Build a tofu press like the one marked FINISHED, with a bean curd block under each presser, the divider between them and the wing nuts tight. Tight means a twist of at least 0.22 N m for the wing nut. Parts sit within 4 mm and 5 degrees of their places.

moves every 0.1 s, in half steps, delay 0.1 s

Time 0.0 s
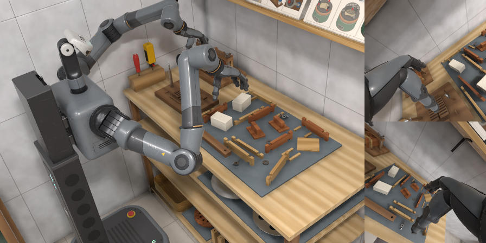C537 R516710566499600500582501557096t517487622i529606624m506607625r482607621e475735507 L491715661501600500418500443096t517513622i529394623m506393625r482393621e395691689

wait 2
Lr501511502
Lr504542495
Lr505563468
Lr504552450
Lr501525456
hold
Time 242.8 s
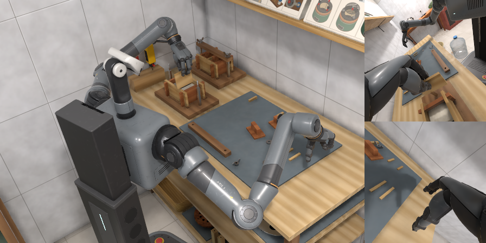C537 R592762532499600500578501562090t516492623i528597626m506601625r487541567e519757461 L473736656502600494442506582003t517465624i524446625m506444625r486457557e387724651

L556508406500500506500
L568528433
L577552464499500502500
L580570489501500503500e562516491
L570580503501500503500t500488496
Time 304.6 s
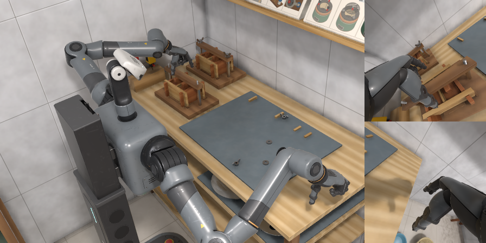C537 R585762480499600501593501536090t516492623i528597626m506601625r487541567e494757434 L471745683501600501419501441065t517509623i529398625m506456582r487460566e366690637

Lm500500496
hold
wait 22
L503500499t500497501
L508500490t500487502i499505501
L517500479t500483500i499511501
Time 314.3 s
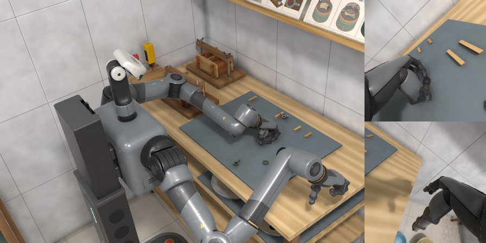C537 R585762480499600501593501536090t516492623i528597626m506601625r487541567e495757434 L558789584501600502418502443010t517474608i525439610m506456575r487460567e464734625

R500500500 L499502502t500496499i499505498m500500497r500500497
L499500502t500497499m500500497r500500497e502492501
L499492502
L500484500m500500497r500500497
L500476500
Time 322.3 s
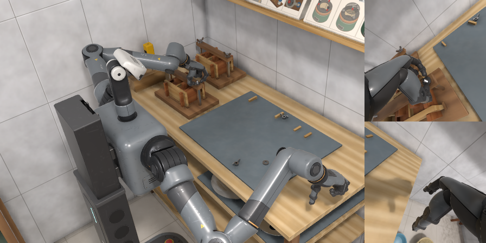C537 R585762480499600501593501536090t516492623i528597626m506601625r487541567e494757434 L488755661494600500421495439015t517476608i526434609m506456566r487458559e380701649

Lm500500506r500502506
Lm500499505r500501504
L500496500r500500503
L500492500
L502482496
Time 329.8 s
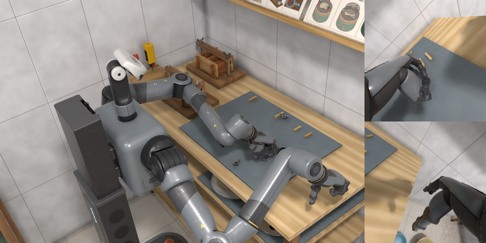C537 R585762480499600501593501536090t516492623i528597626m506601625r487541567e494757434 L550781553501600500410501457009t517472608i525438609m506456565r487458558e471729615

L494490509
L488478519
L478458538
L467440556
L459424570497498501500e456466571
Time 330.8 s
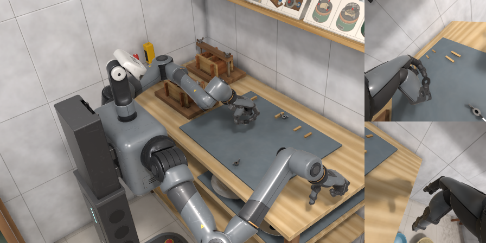C537 R585762480499600501593501536090t516492623i528597626m506601625r487541567e494758434 L533752580502600498410501456009t517472608i525438609m506456565r487458558e454718639

L447434588
L444452596497500501500
L441472603497498501500e391488546
L436488610e379486537
L433496611498500504500e370486527
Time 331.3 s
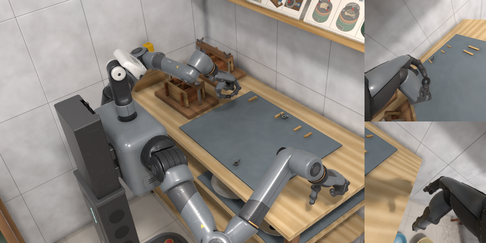C537 R585762480499600501593501536090t516492623i528597626m506601625r487541567e494757434 L518738605502600497411500455009t517472608i525438609m506456565r487458558e429712652

L434500609497500503500e367482513
L436500610497498501500
L435500612t502497498
L435500612497500501500
L435500612
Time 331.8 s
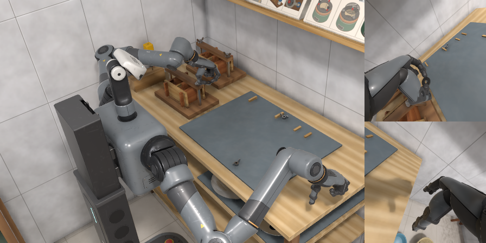C537 R585762480499600501593501536090t516492623i528597626m506601625r487541567e494757434 L499738635501600495411498455009t517472608i525438609m506456565r487458558e393706654

L435500612499498502500
L433500611499498502500
L433500611497498501500
L435500612497498501500
L435502612
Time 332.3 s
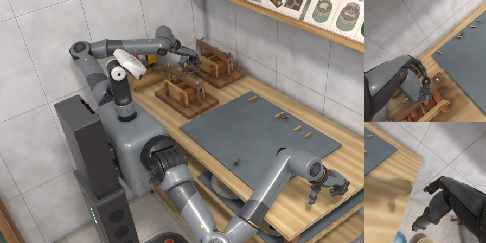C537 R585762480499600501593501536090t516492623i528597626m506601625r487541567e494757434 L480738665500600492411497454009t518472608i525438609m506456565r487458558e371693641

L435502612499498502500
L433502611
L435502607499500502500
L439508603497500501500
L446516590
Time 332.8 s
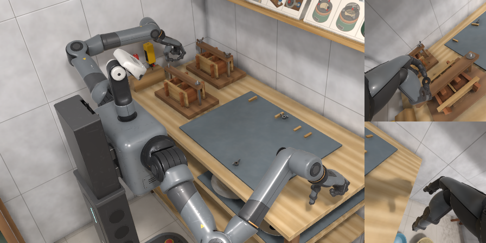C537 R585762480499600501593501536090t516492623i528597626m506601625r487541567e494757434 L462739695500600491411495454009t518472608i525438609m506456565r487458558e367690637

L460524568
L474530543
L487528521
L495520507
L500512500
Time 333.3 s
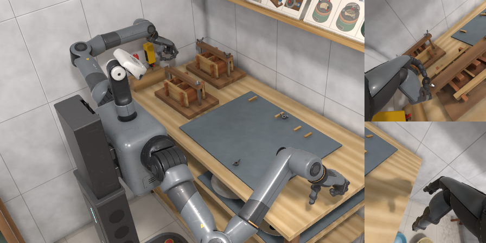C537 R585762480499600501593501536090t516492623i528597626m506601625r487541567e494757434 L454745709500599490411495454009t518472608i525438609m506456565r487458558e370693641

hold
hold
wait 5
L499500497
L499502497498500499500
L498504499
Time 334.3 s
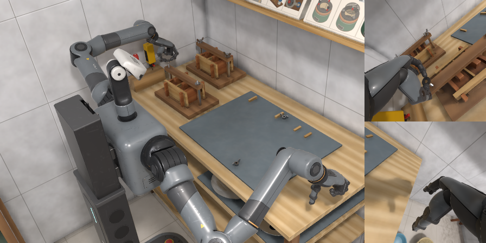C537 R585762480499600501593501536090t516492623i528597626m506601625r487541567e494757434 L454746708499600490411495454009t518472608i525438609m506456565r487458558e369693640

L498506499497500497500t500497498i500504499
L498508499
L498506499497500497500
L499504497499500497500
hold
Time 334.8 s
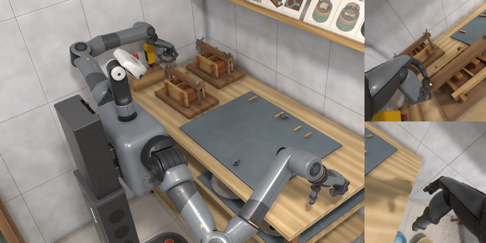C537 R585762480499600501593501536090t516492623i528597626m506601625r487541567e494757434 L454748708502599488411496454008t518472607i525438610m506456565r487458558e369693640

L498502499
hold
hold
hold
L500500500499500497500
L500500500500500496500
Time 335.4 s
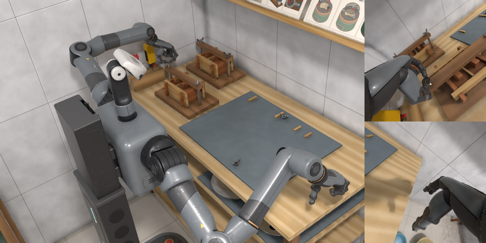C537 R585762480499600501593501536090t516492623i528597626m506601625r487541567e494757434 L454749708502599488411497454008t518472607i525438610m506456565r487458558e369693640

L498500499502498496500
L498502499500498494500
L498504499500500494500
L498508499500500494500
L500512500
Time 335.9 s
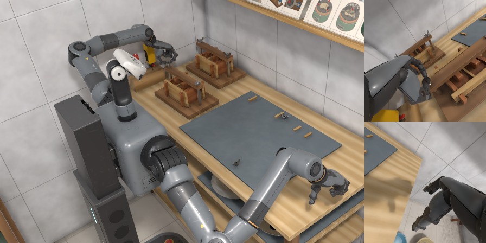C537 R585762480499600501593501536090t516492623i528597626m506601625r487541567e494757434 L453749708507599488412501453008t518472607i525438610m506456565r487458558e368692639

L500516500
L498520499
L500516500
L500510500t500499499i500505497
L501506498
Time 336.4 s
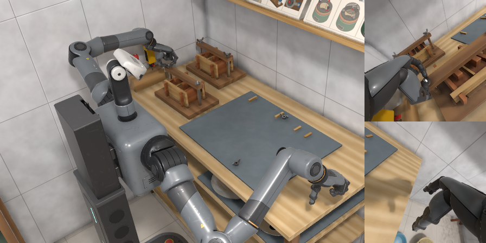C537 R585762480499600501593501536090t516492623i528597626m506601625r487541567e494757434 L454753708509599488412502453008t518472607i525438610m506456565r487458558e368692639

L501504498
hold
L498500499
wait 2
Lt500499500i500503499
Lt500500501i500501500
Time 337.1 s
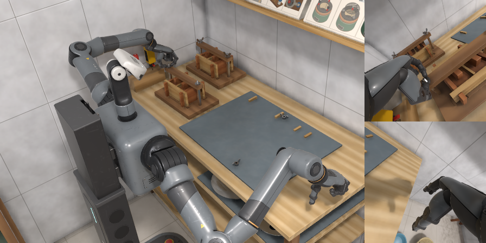C537 R585762480499600501593501536090t516492623i528597626m506601625r487541567e494757434 L454754708509599488412502453008t518472607i525438610m506456565r487458558e368692639

Lt500501500i500499500
Lt500502500i500498500
Lt500503500i500497500
Lt500504500i500495500m500500501r500500501
Lt500506500i501493499m500501505r500501504
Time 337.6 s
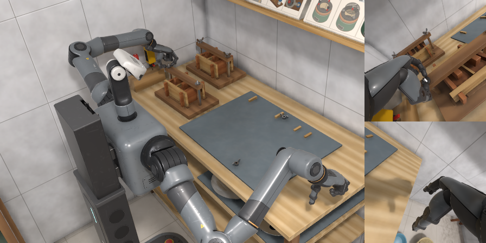C537 R585762480499600501593501536090t516492623i528597626m506601625r487541567e494757434 L453754708509599488412502453012t517474608i526435610m506456565r487458558e368692639

Lt500503500m500501507r500501505
Lm500500506r500501505
Li500499500m500500505r500501504
L500498500r500501503
L500494500m500500502
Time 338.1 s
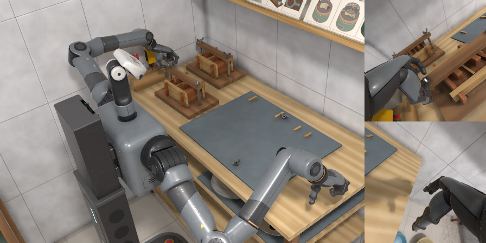C537 R585762480499600501593501536090t516492623i528597626m506601625r487541567e494757434 L453754708509599488412502453018t517478608i526429609m506457574r487460565e368692639

L500486500r500500501
L500476500r500500501
L500468500
L500464500
L500468500
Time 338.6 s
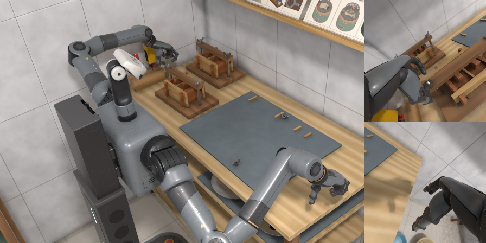C537 R585762480499600501593501536090t516492623i528597626m506601625r487541567e494757434 L453748708509599488412502453018t517478608i526429609m506457575r487460567e368691639

L500478500
L500490500
hold
hold
L500500500
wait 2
Lt500501501i500499502m500500501
Lt500506508i500492510m500499512
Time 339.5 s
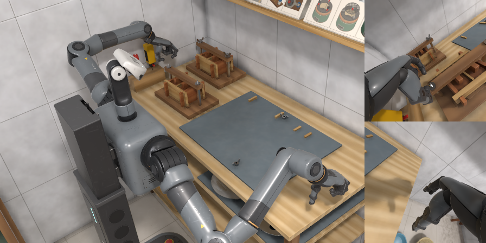C537 R585762480499600501593501536090t516492623i528597626m506601625r487541567e494757434 L453744708509599488412502453018t517478608i526429609m506457575r487460567e368691638

Lt499518514i502479515m500486533
Lt500528513i502472512m500456546
Lt500527507i502478505m500442536
Lm500456516
Li501494498m500475501
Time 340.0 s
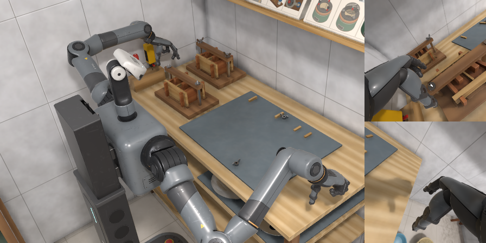C537 R585762480499600501593501536090t516492623i528597626m506601625r487541567e494757434 L453744708509599488412502453088t517508623i529398625m506410625r487460567e368691638

Lt500503499m500489499
Li500497499
hold
hold
hold
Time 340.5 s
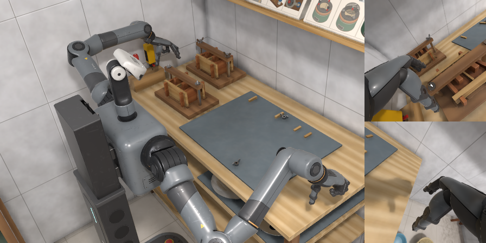C537 R585762480499600501593501536090t516492623i528597626m506601625r487541567e494757434 L453744708509599488412502453096t517513622i529394624m506393624r487460567e368691638

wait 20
L508496490502504501500t500489501i499505501m500506500
L519492475502510501500t500483501i499511501m500512500
L535484452503516499500t500484501i499511501m500513500
L550478430503524499500t500486500i499512500m500512500
L563474413503530499500t500486500i499512500m500512500
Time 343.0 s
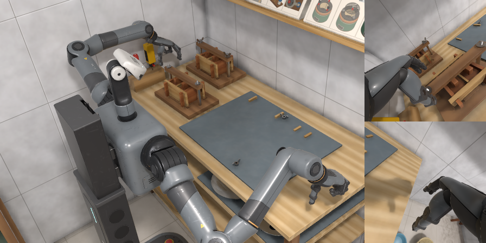C537 R585762480499600500593501536090t516492623i528597626m506601625r487541567e494757434 L458743702508599489409503460077t517498623i528404625m506404624r487460567e367690638

L571472404503534499500t500487500i499512500m500512500
L574472398503536499500t500488500i499512500m500512500
L573474396503534499500t500491500i499512500m500512500
L570484397503532499500t500497500i499511500m500512500
L566494395503532499500t500499500i500505500m500505500
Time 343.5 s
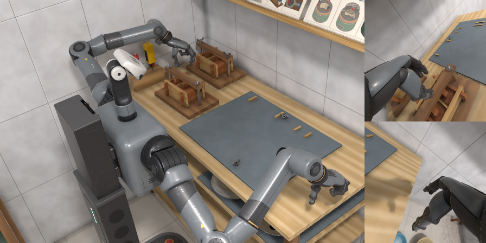C537 R585762480499600500593501536090t516492623i528597626m506601625r487541567e494757434 L477735676505599491401504490041t517480623i526422625m506422624r487460567e371693641

L564508390503532499500t500499500i500504500m500504500
L560516389503528499500t500498500e543520526
L557522387503528499500i500503500r500500499
L553522386503528499500t500499500i500501500r500499500
L547530383501528498500t500498500i500501500m500501500r500499500
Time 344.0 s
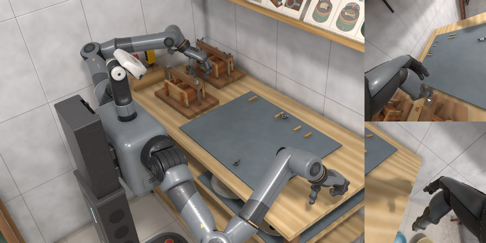C537 R585762480499600500593501536090t516492623i528597626m506601625r487541567e494757434 L494738647502600493402504518031t517478623i526430625m506430624r487460567e381699649

L540532385502526496500t500499500i500499500r500500501
L532534384503526499500
L527536379503526499500
L527538379503526499500e571532512
L527538379503526499500e582530505
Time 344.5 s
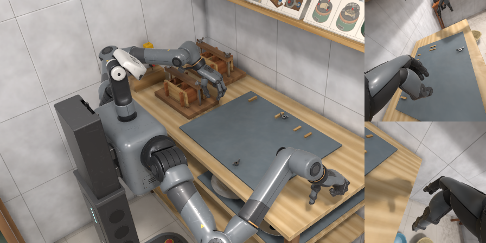C537 R585762480499600500593501536090t516492623i528597626m506601625r487541567e495757434 L505747615501600495410503543030t517476623i526430625m506430624r487460567e399709655

L527538379503526499500
L527538381501526498500
L527540381501526498500
L527540381503524499500
L528540384503524499500
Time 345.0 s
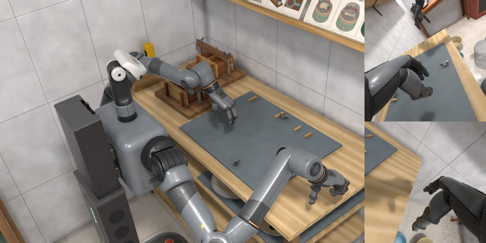C537 R585762480499600500593501536090t516492623i528597626m506601625r487541567e495758434 L514758582500600497423502564030t517476623i526430625m506430624r487460567e424719654

L526540389501524498500e592526455
L520542409501520498500e570522460
L514542434501514498500
L508534464
L505522487499502497500
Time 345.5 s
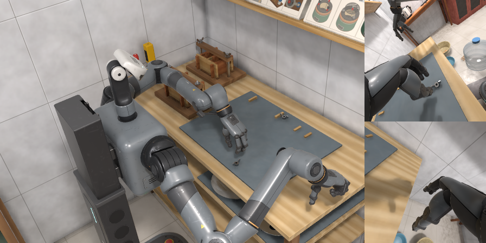C537 R585762480499600501593501536090t516492623i528597626m506601625r487541567e494757434 L520769555500600500437500578030t517476623i526430625m506430624r487460567e447726643

hold
L499504502500500500500
hold
L500500500
hold
hold
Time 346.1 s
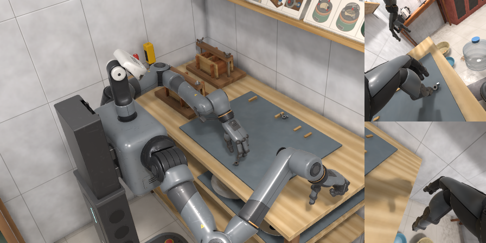C537 R585762480499600501593501536090t516492623i528597626m506601625r487541567e495757434 L521772553501600499438501578030t517476623i526430625m506430624r487460567e448728642

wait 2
L499508502
L499520502
L499534502
L499544502
L497546501
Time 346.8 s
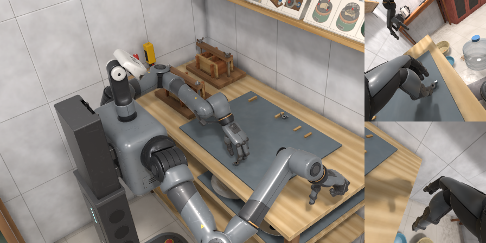C537 R585762480499600501593501536090t516492623i528597626m506601625r487541567e495757434 L521777554501600499438501578030t517476623i526430625m506430624r487460567e448730642

L497542501
L500530500
L500516500
hold
hold
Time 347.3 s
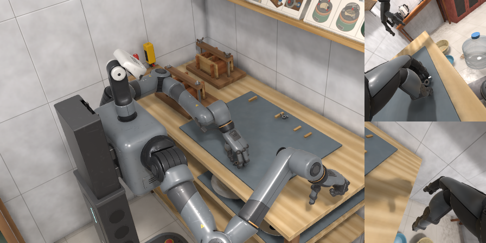C537 R585762480499600501593501536090t516492623i528597626m506601625r487541567e495757434 L521785554501600499438501578030t517476623i526430625m506430624r487460567e447735641

L500506500t500498500i500503500m500502500
Lt500496500i499506500m500505500
hold
Li499506500m500505500
Lt501495500i499506500m500505500
Li499506500m500505500
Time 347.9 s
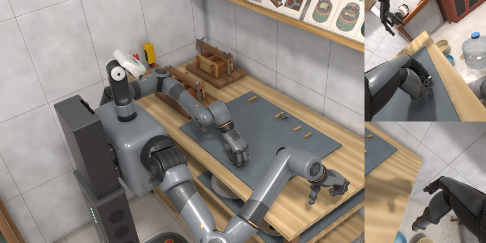C537 R585762480499600501593501536090t516492623i528597626m506601625r487541567e495757434 L521785554501600500438501578023t516476624i525437625m506436624r487460567e447735641

Lt500494500i499506500m500505500
Lt500493500i499506500m500505500
Lt500492499i499507499m500505500
Lt501491499i499506499m500505500
Lt501490499m500505500
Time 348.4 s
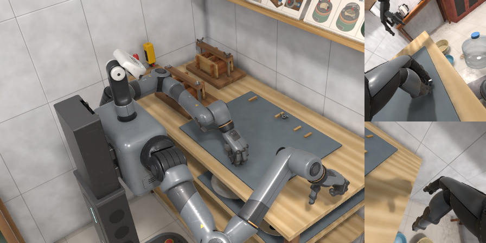C537 R585762480499600501593501536090t516492623i528597626m506601625r487541567e495757434 L521785554501600500438501578012t516474624i524446625m506444625r487460567e447735641

Lt501493498i500502499m500501499r500500499
Lt501489497i500503498m500502498r500500497
hold
L500506500t501489498i500504499m500503499r500500497
L500500500r500500497
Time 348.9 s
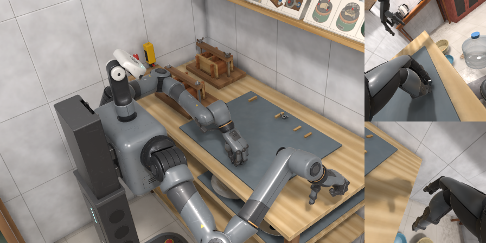C537 R585762480499600501593501536090t516492623i528597626m506601625r487541567e495757434 L521785554501600500438501578010t516472624i524446624m506445624r487460564e447735641

L500492500r500500497
L500480500
L499470502i500506498m500504498r500500497
L499470502
R499500502 L500476500
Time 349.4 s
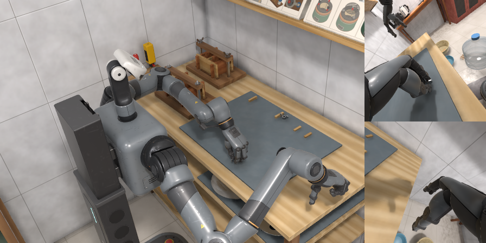C537 R585762480499600501593501536090t516492623i528597626m506601625r487541567e495757434 L521780554501600499438501578009t516471624i524446625m506444625r487460560e447733642

L500486500r500499499
Lt501493499i500504499
Lr500499500
Lt501493498
Lr500500501
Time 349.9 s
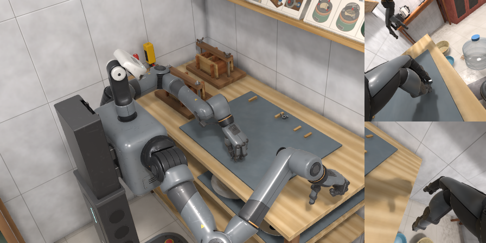C537 R585762480499600501593501536090t516492623i528597626m506601625r487541567e495757434 L521778554501600499438501578010t516472624i524446625m506444625r487459559e447731642

R501500498 L501500498
L500498500
L495494511500502500500
L492490525
L487480549500504500500e465476527
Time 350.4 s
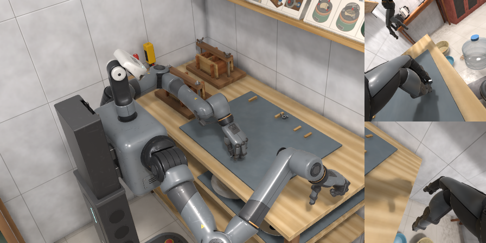C537 R586762480499600501593501536090t516492623i528597626m506601625r487541567e495757434 L520777556501600499438501579010t516472624i524446625m506444625r487459560e447731642

L480470572500506500500
L473462593500508500500
L470458605501510503500t502491498i500505498
L468454610501510503500
L468452610499510502500r500499499
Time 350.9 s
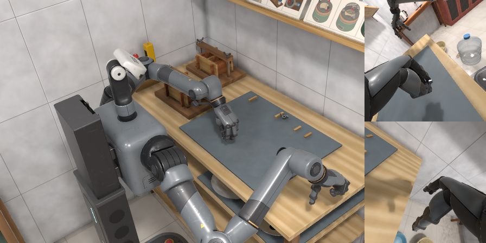C537 R585762480499600501593501536090t516492623i528597626m506601625r487541567e494757434 L513768578501600500444501583009t516472624i524446625m506445625r487459560e431723651

L468452610499510502500
L470452611501510503500
L470454611501510503500r500500499e441468506
L470454611499510502500
L468452610499508502500
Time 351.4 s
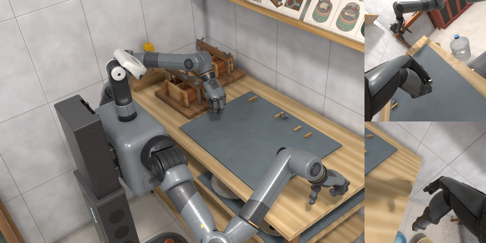C537 R586762480499600501593501536090t516492623i528597626m506601625r487541567e495757434 L504755608501600499452501588009t516472624i524446625m506445625r487458558e411715656

L468454610501508503500
L467454612501510503500
L469454613501510503500
L470454611499510502500e494482498
L469456608499510502500
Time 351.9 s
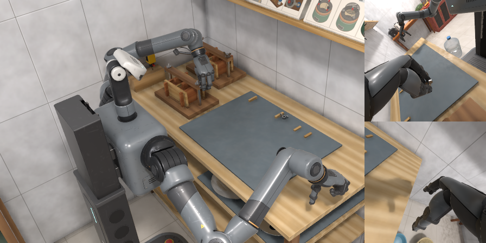C537 R585762480499600501593501536090t516492623i528597626m506601625r487541567e495758434 L495742638501600499460501591009t516472624i524446625m506445625r487458558e402711655

L473470593502508501500
L478486575502506501500
L486506550501504503500
L493520527
L497522512t500492498
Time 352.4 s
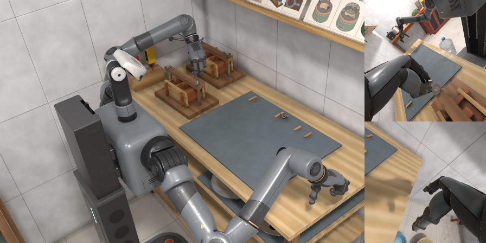C537 R585762480499600501593501536090t516492623i528597626m506601625r487541567e495758434 L488738657500600499465501594009t516472624i524446625m506445625r487458558e402709655

R498500499 L498514504t500493499i500504499m500503499r500500501
L498508499
Lt501493499r500501502
hold
hold
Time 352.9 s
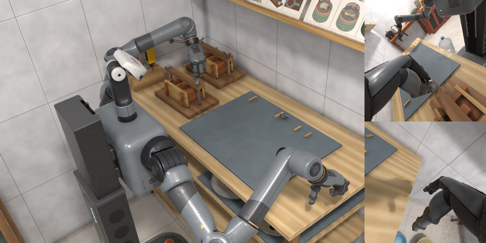C537 R585762480499600501593501536090t516492623i528597626m506601625r487541567e495758434 L488741658500600500465500594010t516472624i524446625m506444625r487459560e402711655

L500500500500502500500
L500504500
L500508500501502498500
L498510499499502497500
L498512499
L498512499
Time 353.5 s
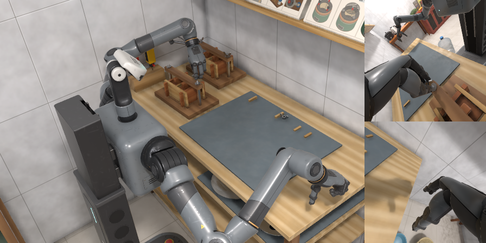C537 R585762480499600501593501536090t516492623i528597626m506601625r487541567e495758434 L488743658501600499467501594010t516472624i524446625m506444625r487459560e402711655

L498510499
hold
L500502500
hold
hold
hold
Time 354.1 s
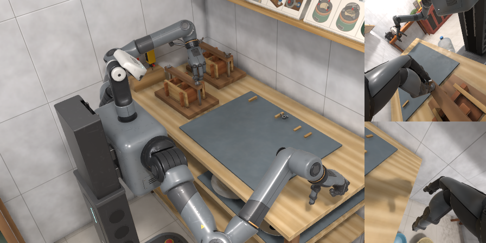C537 R585762480499600501593501536090t516492623i528597626m506601625r487541567e495758434 L488745658501600499467501594010t516472624i524446625m506444625r487459560e401712655

hold
L500500500
L500502500
L500504500
L500506500
L500508500501498498500
L500512500t502493498i500504498
L500512500
